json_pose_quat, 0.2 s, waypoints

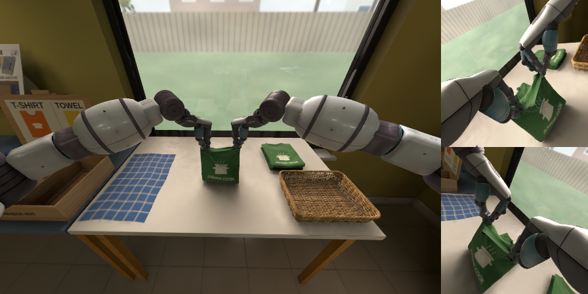R 796 -77 201, -2 12 -99, 86 51 5, 0, tips 14 54 152, 28 57 153, 5 72 154. L 803 71 196, -4 -11 -99, -85 53 -3, 0, tips 19 -47 154, 33 -61 155, 5 -63 155. Base. Head 0 35. Camera 232 0 581, 82 0 -57, 0 -100 0
{"right": {"position": [0.796, -0.077, 0.201], "rotation": [0.039, -0.493, -0.868, -0.049], "gripper": 0.000, "thumb": [0.014, 0.054, 0.152], "index": [0.028, 0.057, 0.153], "middle": [0.005, 0.072, 0.154]}, "left": {"position": [0.803, 0.071, 0.196], "rotation": [0.043, 0.481, -0.875, 0.039], "gripper": 0.000, "thumb": [0.019, -0.047, 0.154], "index": [0.033, -0.061, 0.155], "middle": [0.005, -0.063, 0.155]}, "base": [0.000, 0.000, 0.000], "head": [0.000, 0.609]}

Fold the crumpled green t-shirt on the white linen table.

{"right": {"position": [0.824, -0.077, 0.193], "rotation": [0.047, -0.498, -0.865, -0.035], "thumb": [0.025, 0.078, 0.142], "index": [0.029, 0.044, 0.147], "middle": [0.006, 0.064, 0.151]}, "left": {"position": [0.831, 0.071, 0.188], "rotation": [0.048, 0.487, -0.872, 0.026], "thumb": [0.025, -0.076, 0.142], "index": [0.029, -0.044, 0.147], "middle": [0.007, -0.055, 0.151]}}
